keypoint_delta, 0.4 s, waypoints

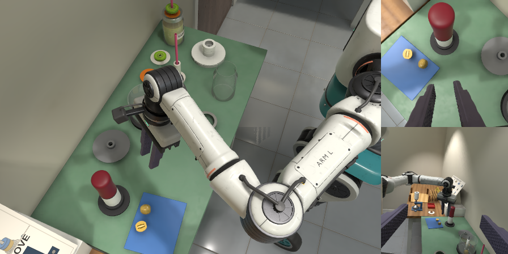R 291 424 838, -57 12 -81, -82 1 58, 128. L -102 736 353, -19 97 -13, -55 0 83, 33. Base. Camera 897, 0 86 51, 100 0 0

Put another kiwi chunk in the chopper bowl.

R500500500 L513563433480493489477492487 B500500500
